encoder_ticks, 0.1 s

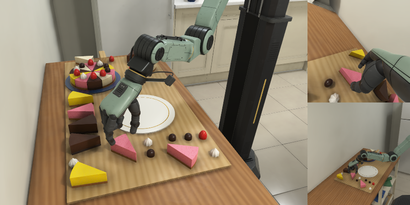R joints -40 41 68 -8 -72 14, 667 475 78, 0 1 -100, 90 44 0, 36, tips 20 18 149, 19 94 150, 8 53 90, -13 48 80. Torso joints 666. Base. Camera 753 1066 579, -25 -80 -55, -96 29 1
1598,2511,2816,1955,1229,2205,36,20,18,149,19,94,150,8,53,90,-13,48,80,666,0,0,2048

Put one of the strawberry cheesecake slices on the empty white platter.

1597,2508,2807,1953,1240,2207,32,20,23,149,19,90,150,8,52,90,-13,49,80,665,0,0,2048
